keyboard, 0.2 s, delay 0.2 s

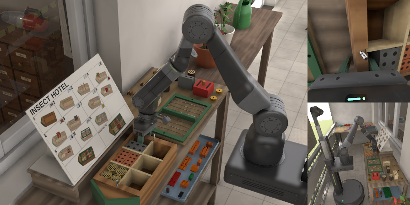R -44 1129 1296, -11 97 -21, -44 -23 -87, 50. Base. Camera 1995, 0 58 82, 100 0 0

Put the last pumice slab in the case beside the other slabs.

> d1 r22 w1
